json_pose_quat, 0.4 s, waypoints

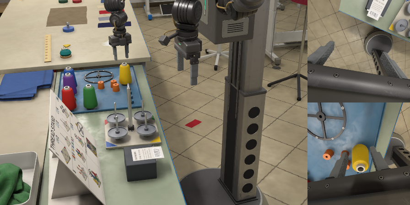R 394 -423 140, 0 0 -100, -99 -16 0, 53. L 366 477 412, 0 0 -100, 0 -100 0, 110. Base. Camera 823 1667 984, -24 -85 -47, -96 29 -3
{"right": {"position": [0.394, -0.423, 0.140], "rotation": [0.000, 0.762, -0.647, 0.000], "gripper": 0.053}, "left": {"position": [0.366, 0.477, 0.412], "rotation": [0.001, 1.000, 0.000, 0.000], "gripper": 0.110}, "base": [0.000, 0.000, 0.000]}

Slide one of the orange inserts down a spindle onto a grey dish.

{"right": {"position": [0.358, -0.550, 0.056], "rotation": [-0.001, 0.752, -0.659, 0.003]}, "left": {"position": [0.367, 0.478, 0.412]}}
